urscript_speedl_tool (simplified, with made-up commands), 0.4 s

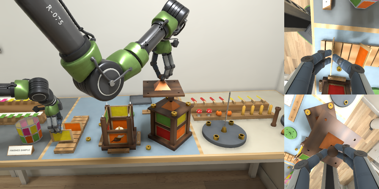R 69 265 752, 3 100 -5, 62 -6 -78, 16, tips 0 -17 144, 12 16 146, -12 17 146. L -412 524 774, 3 100 -8, 0 8 100, 0, tips 0 9 145, 12 -7 146, -12 -6 146. Base. Camera 624, -2 42 91, 100 4 0

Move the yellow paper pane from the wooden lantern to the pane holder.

right: speedl(in_tool([0.000, 0.000, 0.000, 0.00, 0.00, 0.00]), a=5)
right: rq_move(252)
right: set_thumb([0.000, 0.000, 0.000])
right: set_index([0.000, 0.000, 0.000])
right: set_middle([0.000, 0.000, 0.000])
left: speedl(in_tool([0.000, 0.005, 0.020, 0.02, -0.08, 0.08]), a=5)
left: rq_move(255)
left: set_thumb([0.000, 0.000, 0.000])
left: set_index([0.000, 0.000, 0.000])
left: set_middle([0.000, 0.000, 0.000])
set_base([0.000, 0.000, 0.000])
